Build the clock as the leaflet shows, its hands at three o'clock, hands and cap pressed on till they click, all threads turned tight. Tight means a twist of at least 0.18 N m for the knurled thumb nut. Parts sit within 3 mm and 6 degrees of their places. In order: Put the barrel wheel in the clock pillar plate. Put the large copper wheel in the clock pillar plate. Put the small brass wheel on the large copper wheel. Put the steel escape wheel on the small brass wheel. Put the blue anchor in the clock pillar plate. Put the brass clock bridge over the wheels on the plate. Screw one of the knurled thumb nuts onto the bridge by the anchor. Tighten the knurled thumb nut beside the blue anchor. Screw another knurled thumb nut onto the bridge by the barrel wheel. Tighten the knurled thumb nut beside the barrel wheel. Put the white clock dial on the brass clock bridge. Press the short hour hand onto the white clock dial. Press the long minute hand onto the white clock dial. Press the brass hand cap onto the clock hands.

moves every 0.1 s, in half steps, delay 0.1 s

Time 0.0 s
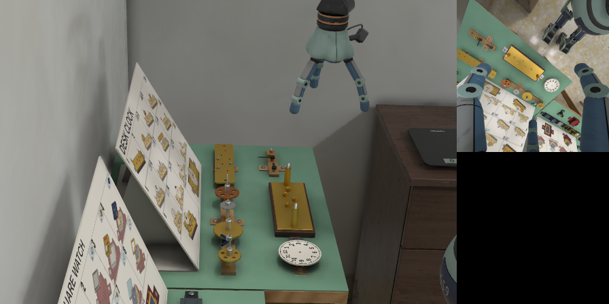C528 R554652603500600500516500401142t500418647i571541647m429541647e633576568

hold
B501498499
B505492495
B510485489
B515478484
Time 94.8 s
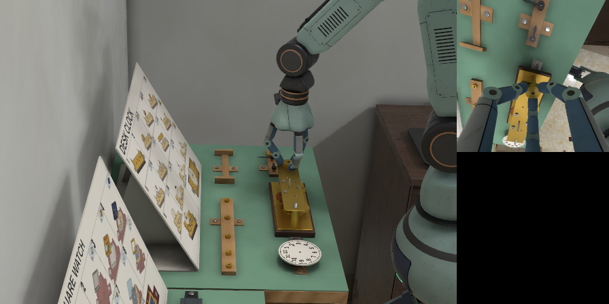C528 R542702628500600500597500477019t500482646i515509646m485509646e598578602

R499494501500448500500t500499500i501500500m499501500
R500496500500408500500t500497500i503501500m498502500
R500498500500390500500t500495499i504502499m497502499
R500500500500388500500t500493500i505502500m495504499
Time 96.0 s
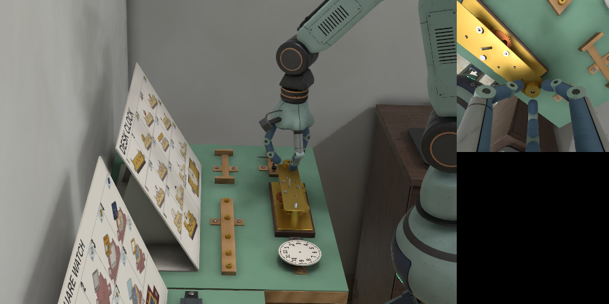C528 R542701629500600500463500593035t500474646i522513646m478513646e599578602

R500500500500386500500
R500500500500386500500
R500500500500386500500
R500500500500386500500
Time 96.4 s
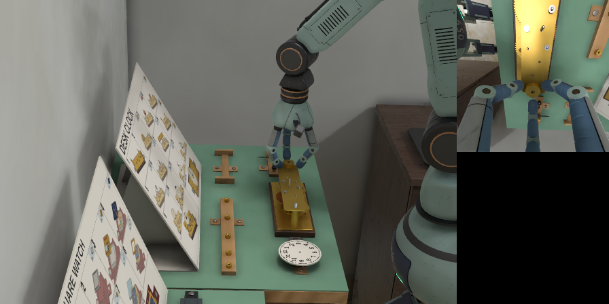C528 R542701629500600500405500533035t500474646i522513646m478513646e599578602

R500500500500388500500
R500500500500388500500
R500500500500386500500
R500500500500386500500
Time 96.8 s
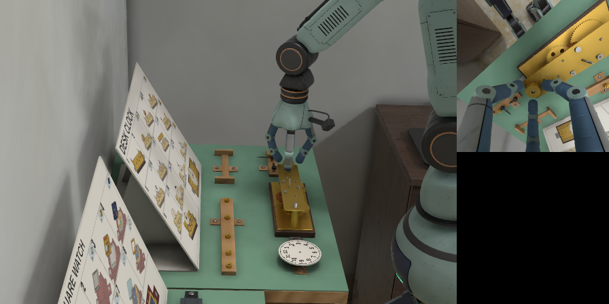C528 R542701629500600500413500451035t500474646i522513646m478513646e599578602

R500500500500386500500
R500500500500388500500
R500500500500386500500
R500500500500386500500
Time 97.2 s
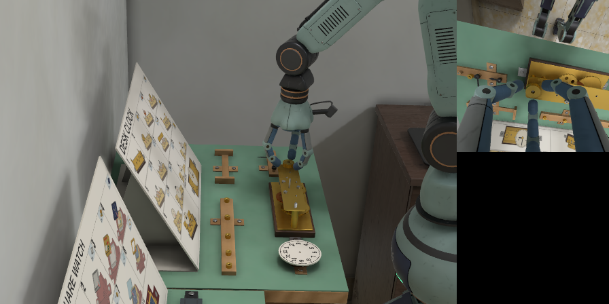C528 R542701629500600500480500402035t500474646i522513646m478513646e599578602

R500500500499386501500
R500500500499396501500
R500500500500434500500
hold
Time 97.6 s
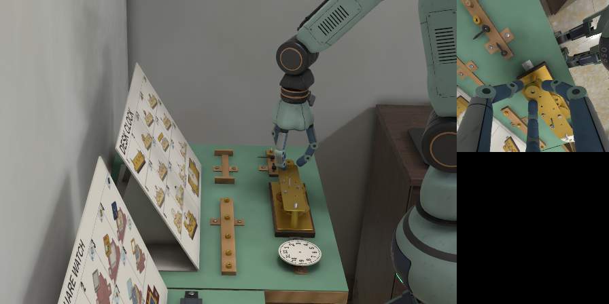C528 R542701629500600500555500417035t500474646i522513646m478513646e599578602

hold
hold
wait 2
R500504500
hold
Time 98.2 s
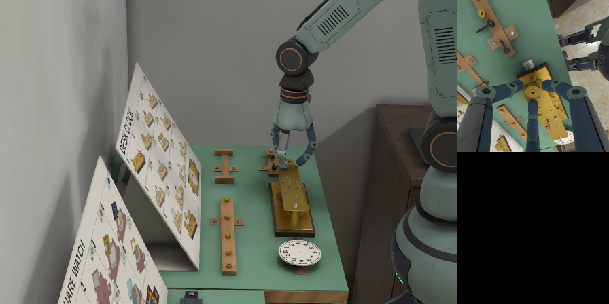C528 R542701629500600500559500419035t500474646i522513646m478513646e599578602

hold
hold
Rt500503500i496497500m503498500
hold
Rt500503500i496497500m503498500
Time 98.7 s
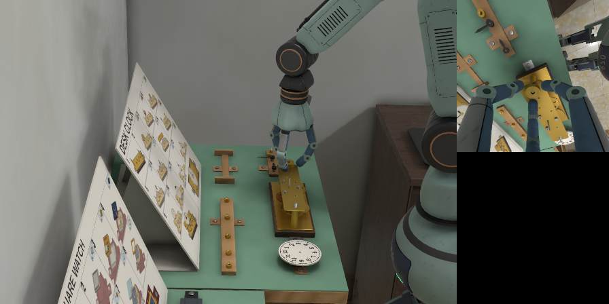C528 R542702629500600500558500419032t500475646i520512647m479512646e598578602

Rt500503501i496498500m504498500
Rt500503501i496498500
Rt500504500i499500500m504498500
Rt500505500m504498500
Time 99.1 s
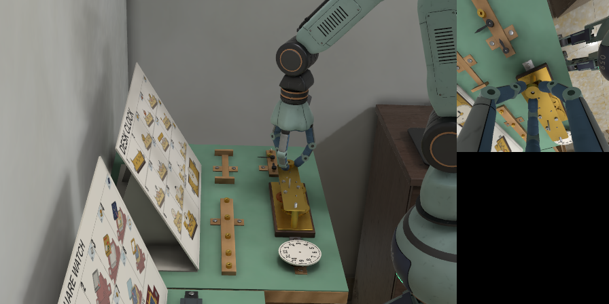C528 R542702629500600500558500419024t500480647i517510647m483510647e598578602

Rt500503500m499500500
Rt500507496i488493494m509494495
Rt500513493i480488489m517490490
R500500500500526500500t500514492i479488488m519489489
R500500500500572500500
R500500500500604500500t500514493m518489489
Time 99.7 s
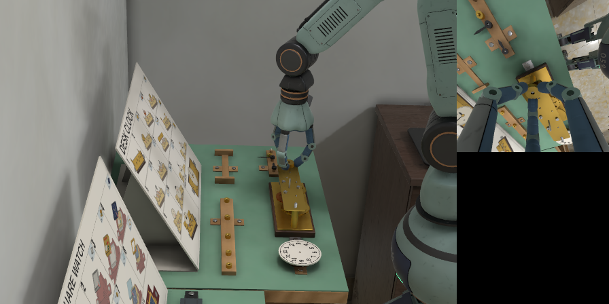C528 R542702629500600500552500415020t500482646i516508646m484509646e598578602

R500498500500616500500t500515493i478489487m519488488
R500498500500616500500t500517491i476488485m522487486
R500498500500614500500t500519490i473486483m524485484
R500498500500616500500
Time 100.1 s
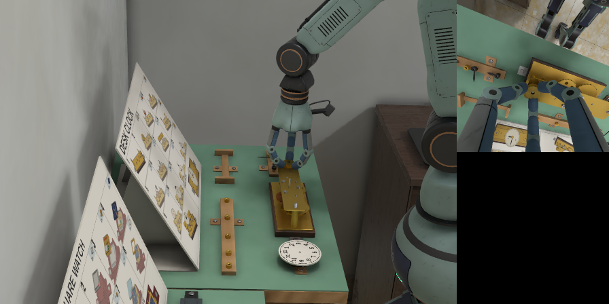C528 R542702629500600500474500404020t500482646i516508646m485510646e598578602

R500498500500616500500
R500498500500616500500
R500498500499614499500
R500498500499618499500
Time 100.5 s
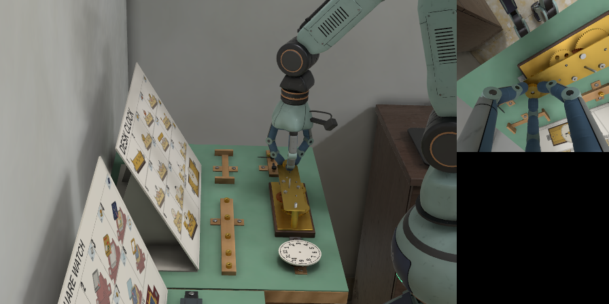C528 R542702628500600500409500458019t500482646i516508646m485509646e598578602

R500498500500616500500
R500498500500616500500
R500498500500616500500
R500498500500616500500i473487482
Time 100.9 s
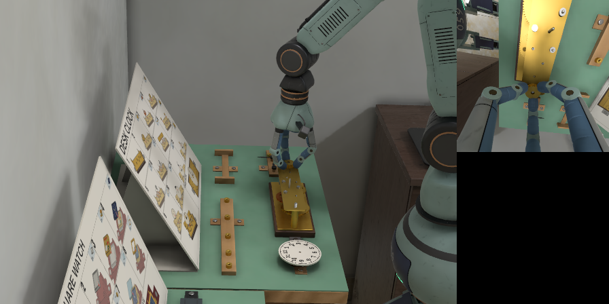C528 R542702629500600500410500543019t500482646i515508646m485509646e598578602

R500498500500616500500
R500498500499616499500
R500498500499616499500
R500498500500590500500i472489482
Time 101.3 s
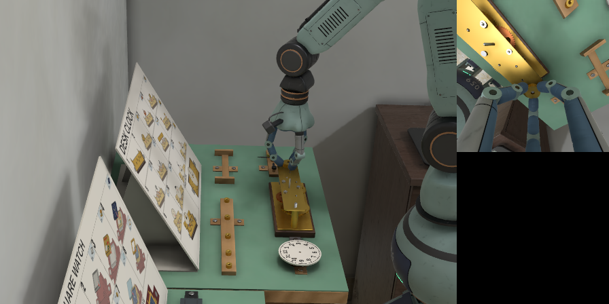C528 R542702629500600500475500597019t500482646i516507646m486510646e598578602

R500498500500544500500
Rm522483484
hold
hold
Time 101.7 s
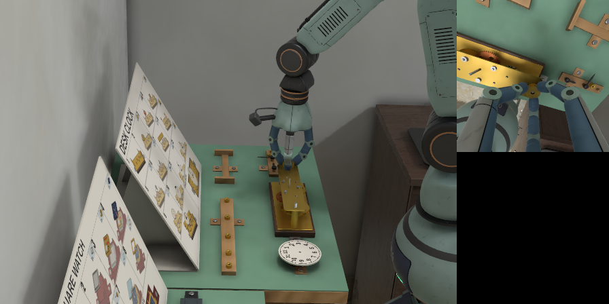C528 R542702629500600499516501599019t500482646i516507646m486510646e598578602

hold
hold
R500496500
Ri472490483
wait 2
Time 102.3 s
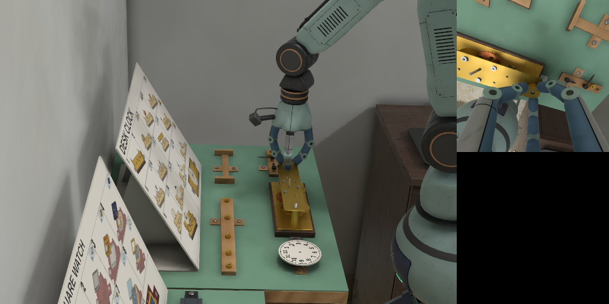C528 R542702629500600499516501599019t500482646i515508646m485509646e598578602

R500496500501548499500
R500496500501590499500
R500496500500568500500
Ri471492482m521481484
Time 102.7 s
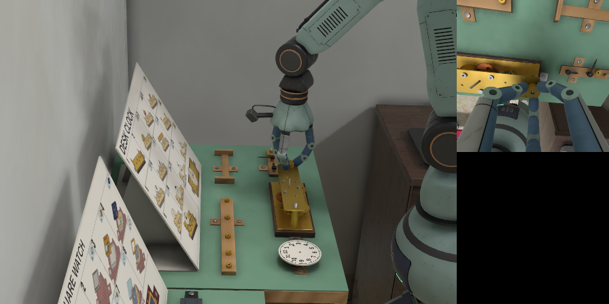C528 R542702629500600500548500588019t500482646i516507646m486511646e598578602

R500496500500504500500
hold
hold
Rt501519490i469494482m520479483
hold
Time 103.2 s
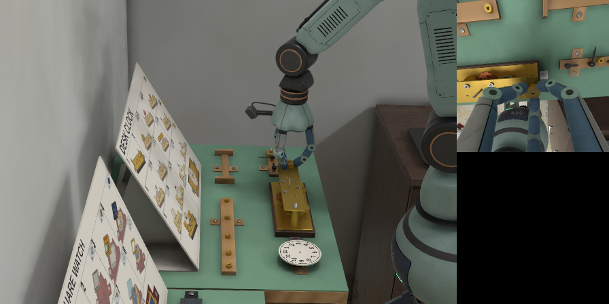C528 R542702628500600500556500583019t500483646i516506646m487511646e598578602

hold
hold
Rt501519490i469494482m520478483
hold
hold
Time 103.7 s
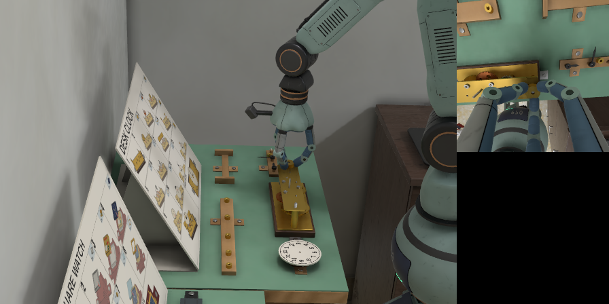C528 R542702629500600500555500583019t500483646i516507646m486511646e598578602

R500494500500546500500
R500494500500584500500
R500496500500566500500
Rt501519490i469495482m519477483
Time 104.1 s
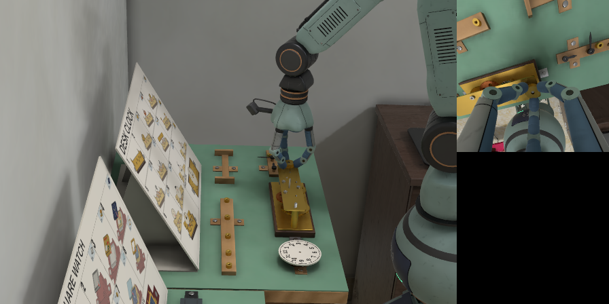C528 R542702629500600500578500563019t500483646i516507646m486511646e598578602

hold
Rt501519490i469496482m518475483
R501496499500506500500
R501496499500532500500
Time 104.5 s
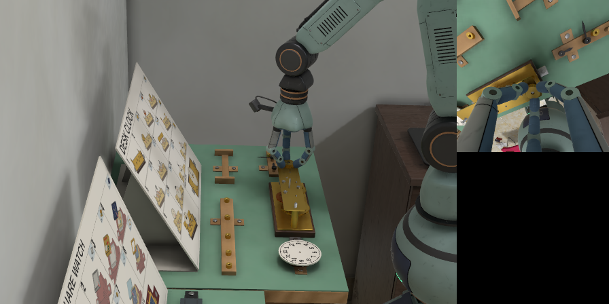C528 R542702629500600500584500555019t500483646i515507646m486512646e598578602

R501496499500554500500t501519490i469497482m518474482
R503496497500540500500
R501496496500518500500t501518490i469500483m517471482
hold
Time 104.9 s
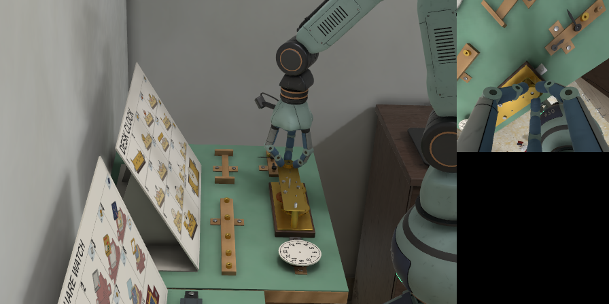C528 R542702629500600500595500532019t500483646i515505646m487514646e598578602

Rt501519490i474492484m516470482
R499498499500506500500t501521488i496486495m515471482
R499504504500534500500t500513493i502486498m522497488
R503504505500560500500t500511494m518506493
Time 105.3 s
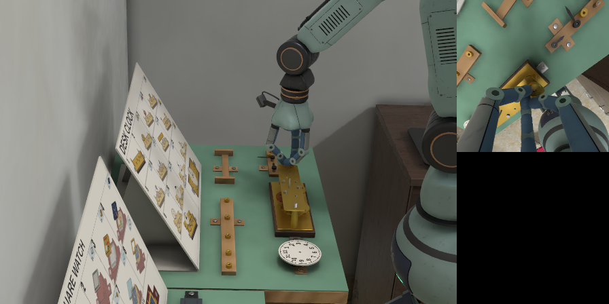C528 R542701628499600500596501528008t500490642i490506633m489490639e599578602

R504502504500548497500
Rt500490505i513501511m500514508
R507506504t500491504
Ri509501508m501512506
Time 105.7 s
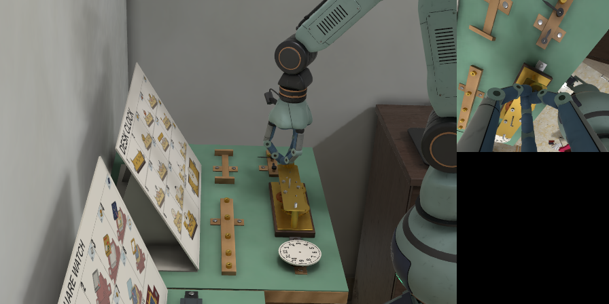C528 R541701628500600500600500499002t500489643i497503639m489493641e599578602

Ri503499504m503509504
Rm503508503
R500500500500500500500m504508503
Rm505507503
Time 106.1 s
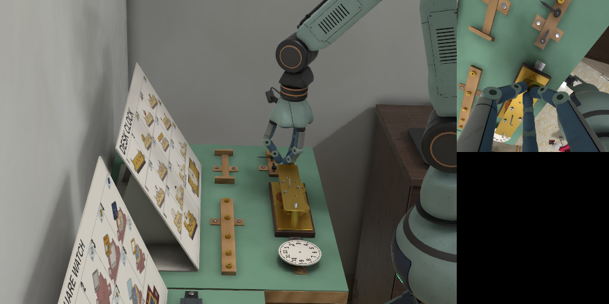C528 R542700628500600500600500499005t500481647i501502644m490495644e599578602

Rm506505501
R501506501t500509497i492494495m511500495
Rt500517492i482489486m520495487
Rt500522488i474484478m527491479
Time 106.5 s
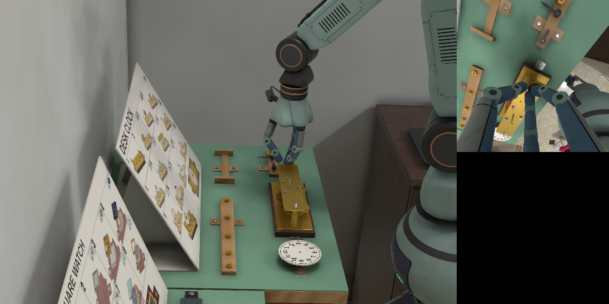C528 R542699628499600500600501499004t500483646i503503646m492498646e600577602

Rt500514493i479487483m522493485
Rt500499503i503500502m502504502
Rt500498503i504501502
Rt500500502i504501501m502504501
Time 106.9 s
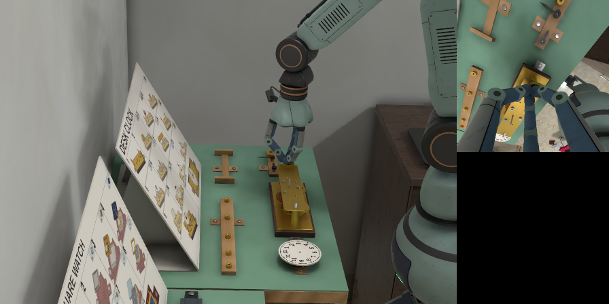C528 R541699629499600500600501499000t500488646i503502646m492498646e600577602

Rt500495500i514506500m489508500
Rt500486499i521510500m478515499
R503506500500500497500t500487500i519510501m477517500
Ri515509501m481516500
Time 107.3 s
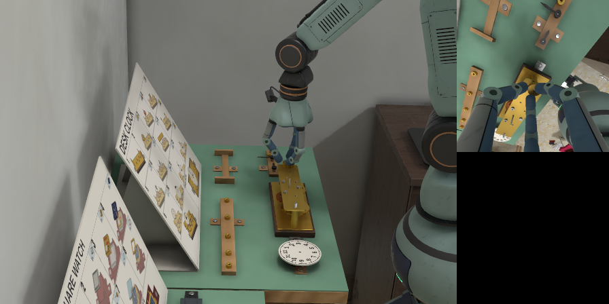C528 R541700629500600500600500498023t500478646i515508645m481507645e599578602

R500504500501498499500i506504501m496506501
R503510500500494500500i501501500m504499501
R506516500500482500500i498499500m506496501
R504510501500446500500m505497500
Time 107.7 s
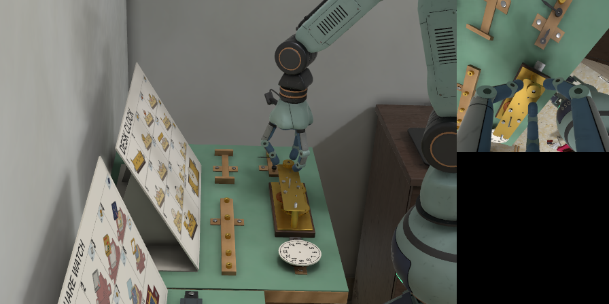C528 R542702629501600500600499502041t500474647i525514647m473515646e598578602

R501502499500412500500
R500500500500396500500t500501500i498500500m503500500
R500500500499392501500i499500500m502500500
R503502500499394501500t500503499m501500500
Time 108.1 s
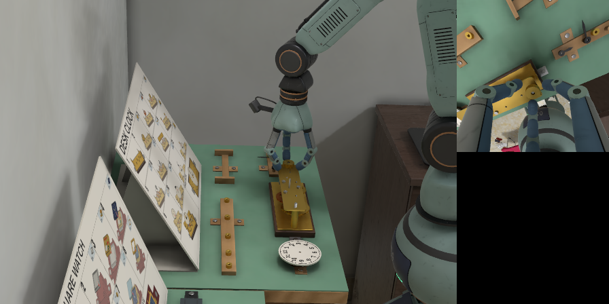C528 R542702629500600500578500563039t500470648i523513646m477513646e598578602

R507502498499394499500t500506498
R517502493498388496500t500507497
R528502487500388494500t500508497i498499499
R539504487498384493500t500513496i491495497m515496496
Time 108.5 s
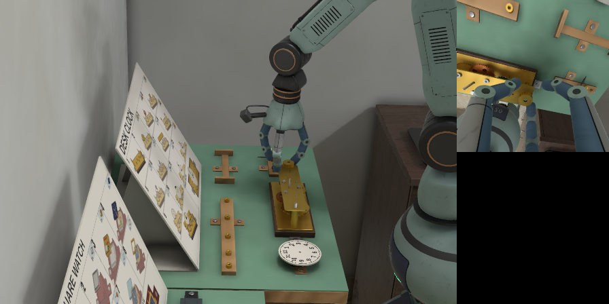C528 R536702630497600502513499599043t500469648i523513646m471514647e597578603

R550502489498382490500t500517494i484491493m519490492
R513496501500500503500t500501499i502501501m500500501 B500500500
hold
Rt500492503i510506504m487503505
